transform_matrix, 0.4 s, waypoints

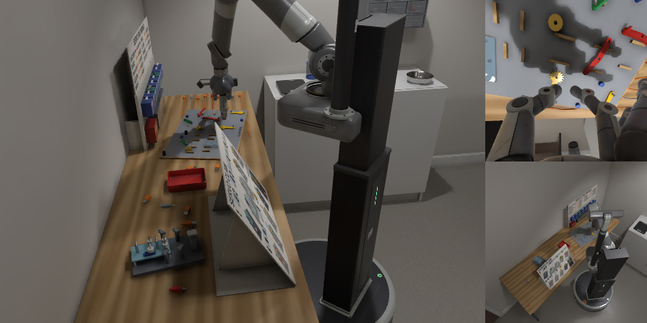R 540 -37 934, 5 -6 -100, 65 -75 8, 14, tips 0 -20 176, 30 124 157, 0 18 179, -30 123 158. Base. Camera -486 1220 1611, 52 -70 -50, -81 -58 -4
matrix: 0.757 0.652 0.050 0.540 0.654 -0.754 -0.061 -0.037 -0.002 0.079 -0.997 0.934; gripper: 0.014; thumb: 0.000 -0.020 0.176; index: 0.030 0.124 0.157; middle: 0.000 0.018 0.179; ring: -0.030 0.123 0.158
base: 0.000 0.000 0.000

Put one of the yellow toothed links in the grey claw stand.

matrix: 0.847 0.530 0.045 0.600 0.532 -0.843 -0.077 -0.168 -0.003 0.089 -0.996 0.924; gripper: 0.015; middle: 0.000 0.017 0.179; ring: -0.030 0.126 0.157
